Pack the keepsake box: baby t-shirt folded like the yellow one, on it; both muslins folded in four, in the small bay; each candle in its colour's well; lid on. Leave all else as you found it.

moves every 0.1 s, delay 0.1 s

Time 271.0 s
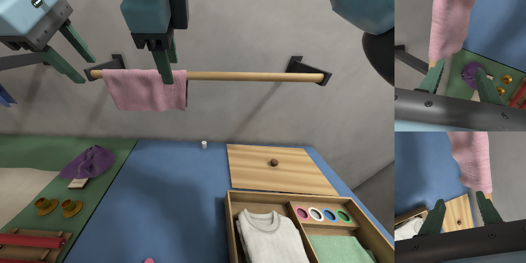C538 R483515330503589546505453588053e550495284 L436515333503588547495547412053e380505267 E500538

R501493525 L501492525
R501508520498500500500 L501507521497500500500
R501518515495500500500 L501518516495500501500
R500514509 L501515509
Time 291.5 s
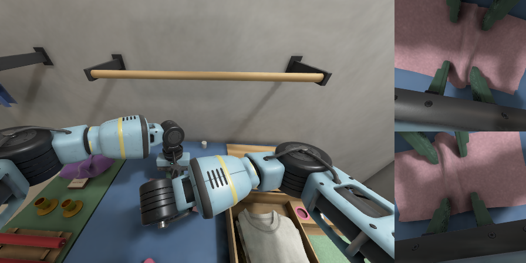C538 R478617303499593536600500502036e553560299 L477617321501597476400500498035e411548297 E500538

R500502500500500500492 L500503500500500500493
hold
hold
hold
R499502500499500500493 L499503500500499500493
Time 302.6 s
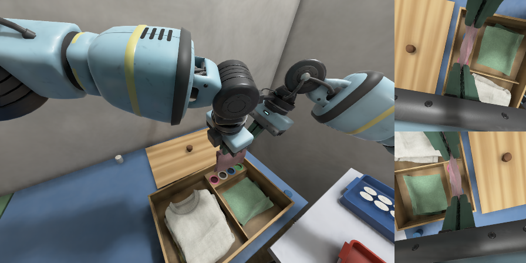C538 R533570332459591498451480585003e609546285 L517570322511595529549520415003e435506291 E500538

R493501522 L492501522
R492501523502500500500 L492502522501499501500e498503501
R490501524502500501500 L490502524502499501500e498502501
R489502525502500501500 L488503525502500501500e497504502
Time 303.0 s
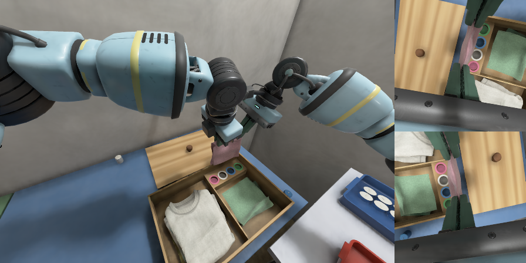C538 R530571340459591499451479584003e604546288 L514571331510595530549522416003e435508292 E500538

R488506528503500501500 L487507528502500501500
R487511529503500501500 L487511528503500501500
R490514523503500501500 L489514522503500501500
R494518514503500501500 L493518513502500502500
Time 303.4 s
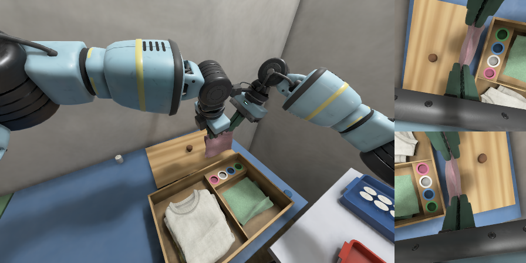C538 R525573352457590502451475583003e595546293 L509574342509594533549525416003e434511293 E500538

R498525505 L498524504
R502531498 L502530497e503511504
R506529491499501500500 L506529490500500499500e504508503
R509524485498501499500 L509524485499500499500
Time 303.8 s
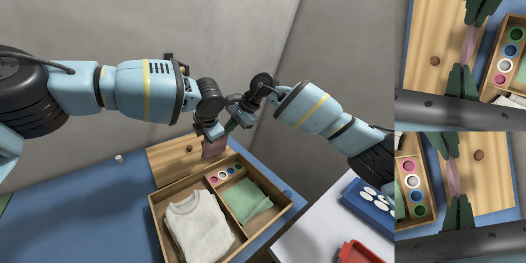C538 R524585354456590504451473583003e595553292 L508585345507593535548527417003e435517296 E500538

R513519479498500499500 L513519478498500499500
R515515474497500499500 L515515474497500498500
R516513472497500498500 L516512472496500498500
R516511473496500498500 L516511472496500498500
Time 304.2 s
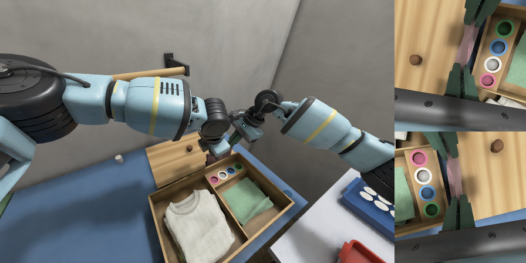C538 R530593345458591501451476584003e605557287 L514593335510594532549523416003e437519296 E500538

R516511474496500498500 L516511473497500498500e509502500
R516511474496500498500 L516511474497500498500e512499499
R515512474497500498500 L515511475497500498500
R514511475497499498500 L514511475497500498500
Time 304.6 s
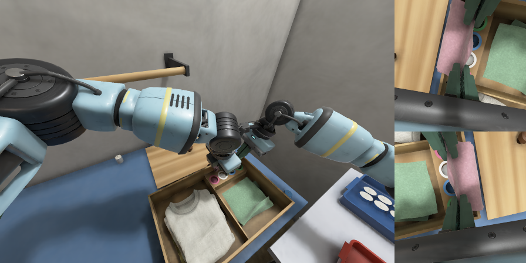C538 R536598333460592497451482585003e613559280 L520598324512595527550518415003e442520296 E500538

R514512476497499498500 L514512476497500498500
R514511477497500498500 L514511477497500499500
R513511478e516498485 L514510477497501499500
R513509478498500499500e515498485 L513509478
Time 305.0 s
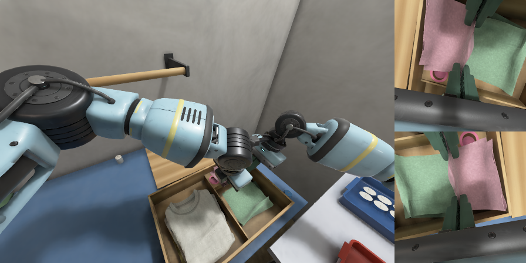C538 R542603324463593493450486585003e618560275 L526603315514596524550514415003e445522297 E500538

R512508479498500499500 L512509479498500499500
R512508480498500499500 L511508480
R511508481 L511508481499500499500e513499497
R511507482 L511507482e513500497
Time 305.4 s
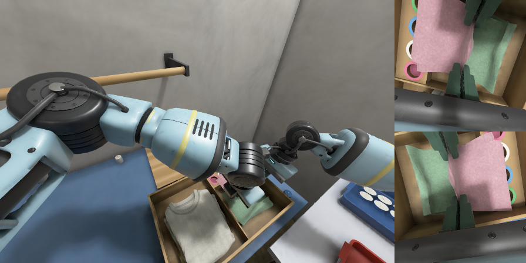C538 R548606314464593491450489586003e626559267 L532607304516597521550511414003e452524296 E500538

R510507483 L510506483e513501497
R509506484 L509506484e512505498
R509505486 L509505485e508509500
R508505488 L508505487e505515502
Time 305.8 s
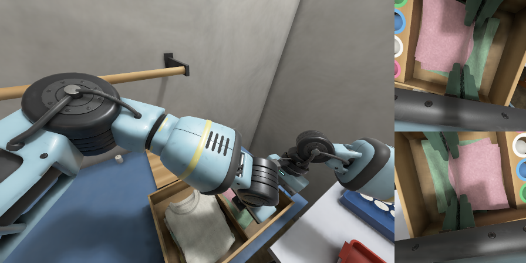C538 R552609306464593490450489586003e630559260 L536609297516596521550511414003e457526295 E500538

R504503493 L504503493e503509501
Le500505501
L500499500
R500500500
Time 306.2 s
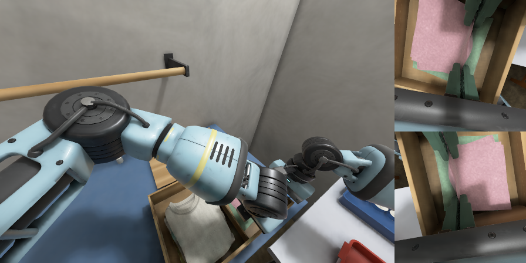C538 R553610304464593490450489586003e631559258 L537611294516596521550511414003e457529295 E500538

R500500500500500500510 L500500500500500500506
R501500499500500500506 L500500499
R501500499500500500505 L500500499500500500508
L501500499
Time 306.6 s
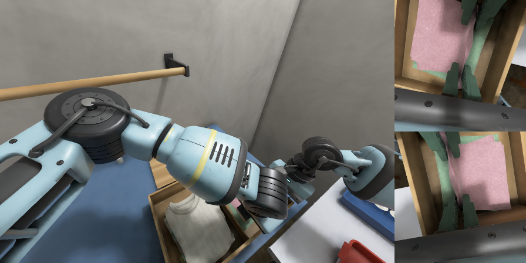C538 R554610304464593490450489586007e631559258 L537611294516596521550510414008e457529295 E500538

R500499499500500500508 L501499499500500500509
R501498499 L501498499
R501496499500500500504 L500496499500500500504
R500489499 L500489499
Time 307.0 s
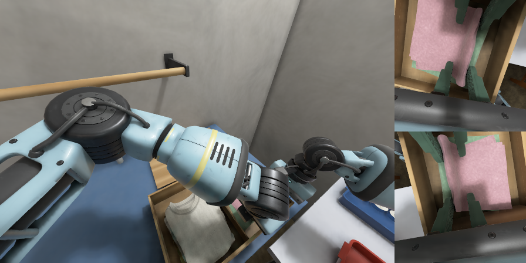C538 R554610303464593490450489586029e632559258 L538610294516596521550510414030e458529295 E500538

R499480499500500500505 L499480499500500500504
R500472500500500499500 L496473498
R503468503501500498504 L492469496500500500505e490481498
R506470506501500498500 L487469495500499500500e484478498
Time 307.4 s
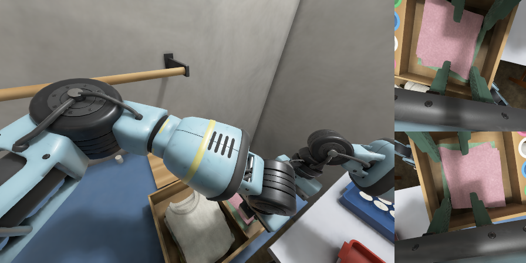C538 R554602303465593491450490586034e632556258 L537603293516596521550510414034e456525295 E500538

R509476508500501498500 L482474495500497499500e482480498
R511487507500500498500 L477482497499493499500
R513496506499500498500 L473489500499489498500
R515501505498500498500 L468493504499487497500
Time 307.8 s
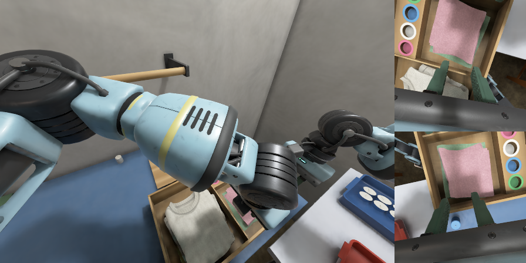C538 R558592306468594492449490586038e632552259 L528591291516596522556509418039e445516295 E500538

R516501505498500497504 L463494508499486497503
R516501504 L457495511499485497500e458493498
R516501504499500497500 L454496513499485497504e453494496
R516502503498500497500 L452497515500485497500e449497494
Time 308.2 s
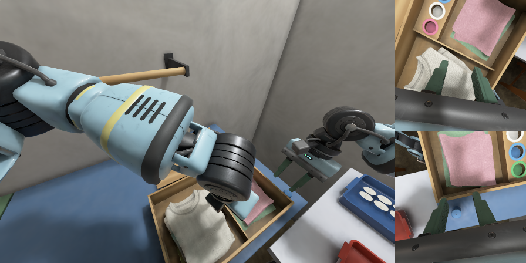C538 R564592308471595490449494586042e632552258 L514588294516596524571506430042e432514294 E500538

R514502503498500497500 L450498517500485497500e449500491
R513502502 L450499516499485497500e450502488
R511501502499500498503 L452499515499485497500e452503485
R508502501499500498500 L453501515501484498500e457504484
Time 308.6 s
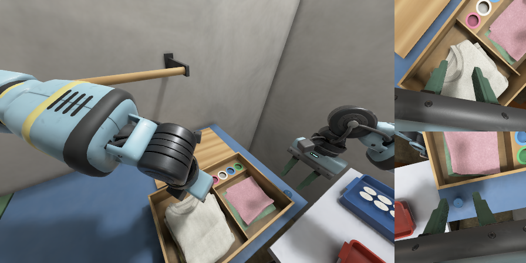C538 R570593309474596487449498586042e633552257 L493587301515595527585501448043e410514290 E500538

R506502501499500498500 L452504515502483500503e461503483
R505502501 L451507514503482500500
R504504500 L451511514503482500500
R504504500 L451513515503482500500
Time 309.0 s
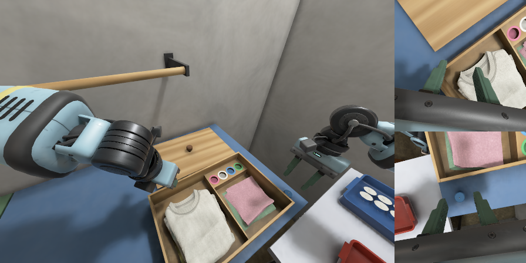C538 R574594310476596486449500586045e633552257 L469589308509594533596500474046e388517281 E500538

R504505500 L452514516502482500500e470511481
R504505500 L454514516502483500500e475511482
R503506500 L456513517503483500500e477513483
R503506501 L459513518503483500500e480512485
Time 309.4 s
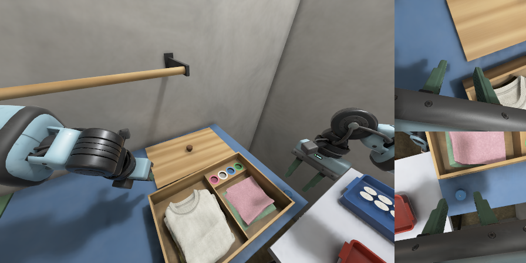C538 R575596310476596486450500586045e634552256 L449595315500593537600500500046e376523273 E500538

R503506501500500499500 L462512519502484500500e486509488
R503506500 L466509520502486500500
R502507500 L469508520502488500500
R502507500 L471507520501490501500
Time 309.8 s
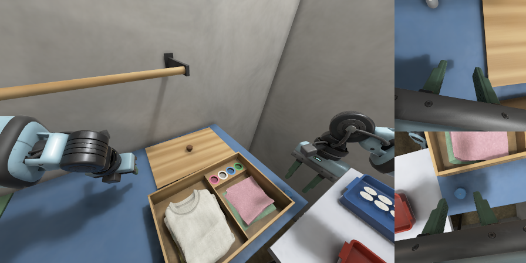C538 R576599310477596486449500586045e634553255 L433600323491591540598500522046e371527268 E500538

R502507500 L472507520500491501500
R501506500501500500500 L475506520500491500500
R501506500 L477506519501492500500e500501500
R501506500 L478505519501492501500
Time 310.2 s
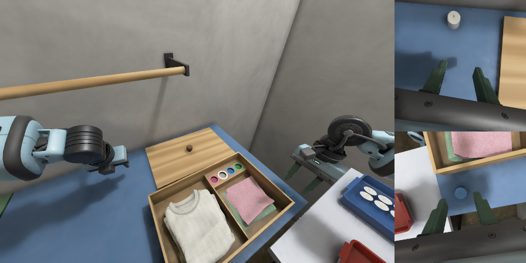C538 R577601310477596487450500586045e634553255 L423602331486591538594500534046e370529267 E500538

R501506500 L480504518501493501500
R501506500 L482504517500493500500
R500506500 L484503517500494500500
R500506500 L486503516501494500500
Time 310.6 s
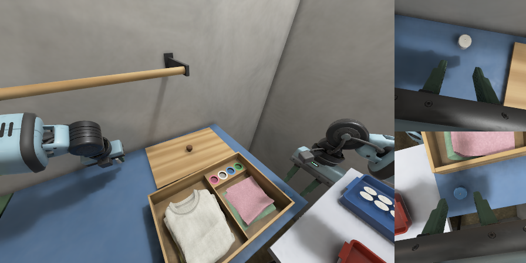C538 R577604310477596487449500586045e634554254 L414604339481591537590500544046e370530268 E500538

R500505500500500499500 L488503514501495500500
L493501509500497500500
L497500503
hold
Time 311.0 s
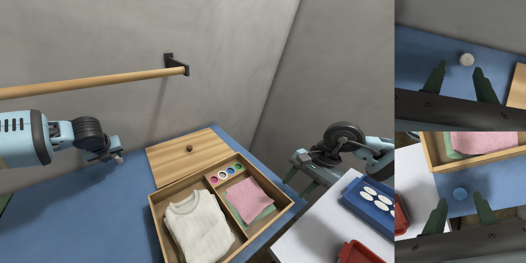C538 R577606310478597487449500586045e634555254 L409605345479591536586500550046e371531270 E500538

hold
hold
hold
R500503500 L502502503
R499505499 L503505505
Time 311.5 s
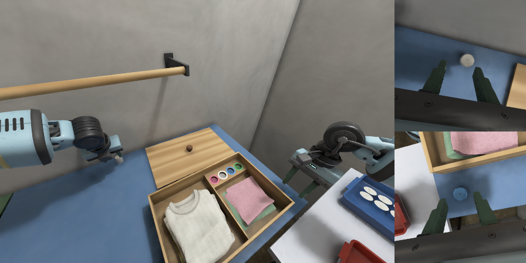C538 R577606310478597487449500586045e634555254 L409606345479591536586500550046e372531270 E500538

R498507499 L503507507
R497508499500500500497 L502507507500500500497
R497510499500500500497 L501508507
R498510498e500499500 L499509506500500500497
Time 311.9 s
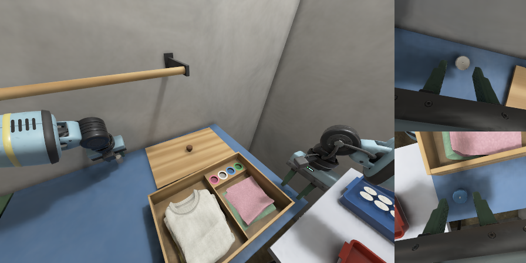C538 R576609309478597487449500586042e634556254 L410609348479591536586500551043e374532273 E500538

R499510499 L499509505
R499508499 L498509505
R498508499 L498509504
R498506500 L498507503
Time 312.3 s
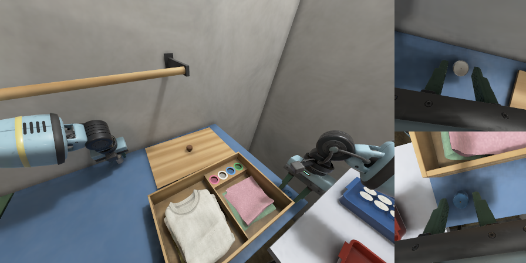C538 R576613309478597487449500586042e634556254 L409613350479591536586500550042e375534274 E500538

R499504500
L500501500
hold
R500499500500500500496 L500500500500500500496
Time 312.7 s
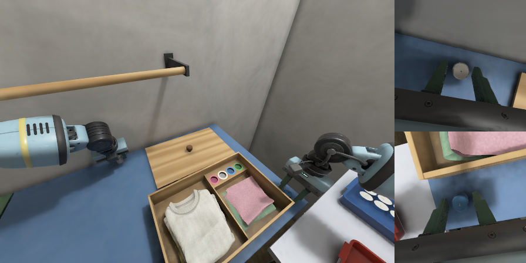C538 R575614309478597487449500586042e634557255 L409614351479591536586500550042e375535275 E500538

hold
R500500500500500500496 L500500500500500500496
L500500500500500500496
R500500500500500500496 L500500500500500500496
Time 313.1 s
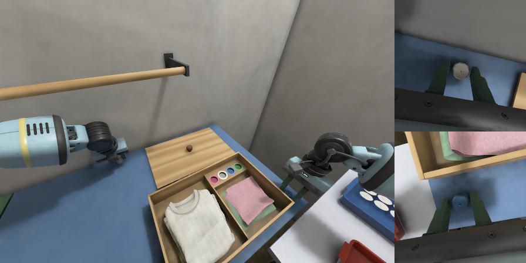C538 R575614309478597487449500586034e634557255 L409614351479591536586500550034e375535275 E500538

L500500500500500500496
R500500500500500500496 L500500500500500500496
L500500500500500500496
R500500500500500500496 L500500500500500500496
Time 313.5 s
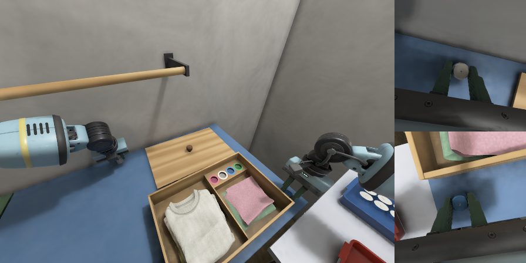C538 R575614309478597487449500586026e634557255 L409614351479591536586500550026e375535275 E500538

L500500500500500500496
R500500500500500500496
L500500500500500500496
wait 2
R500497500 L500498500
R500494501 L501495499e499495499
R500492501 L502493498e499494499
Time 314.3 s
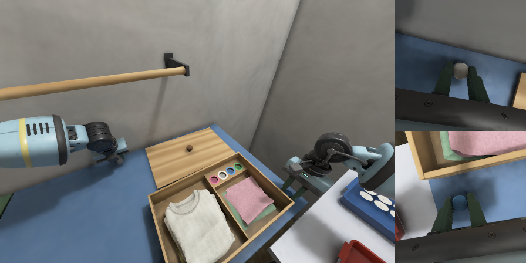C538 R575614309478597487449500586025e634556255 L409614351479591536586500550025e375535275 E500538

R500492501 L503492497e500495498
R500491501 L503492495e499495497
R499490501 L504491494
R499488501 L507490491500503500500
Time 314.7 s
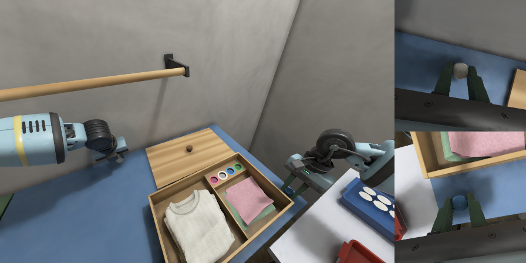C538 R575610309478597487449500586025e634555255 L410610349479591536586500550025e374532274 E500538

R499485503 L512488488500506500500
R498482502 L518488482500508500500
R496479502 L523487478500509500500
R495477502 L527487475500509500500
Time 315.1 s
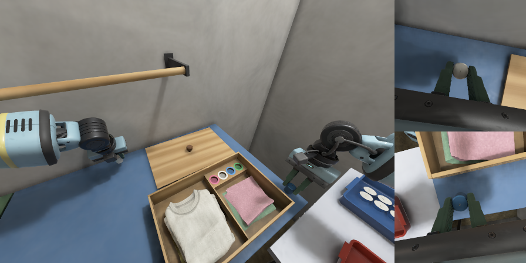C538 R575603310478597487450500586025e633553256 L416605342482591538591500542025e372530271 E500538

R493477503 L530487474500509500500e501489498
R492480504 L531487476500512500500
R491485504 L531487478500515500500
R487491505 L531488480499516500500
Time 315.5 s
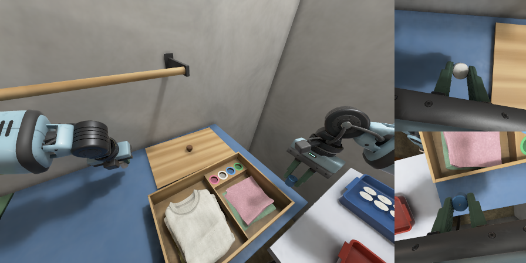C538 R572595312478597487449500586025e632552259 L427600333487590541596500530025e372527270 E500538

R483496507 L533487482499517500500
R477500509 L536487483500519500500e508490505
R471500511 L537488484500519500500e510489507
R466500513500500501500 L537489485500519500500e512491509
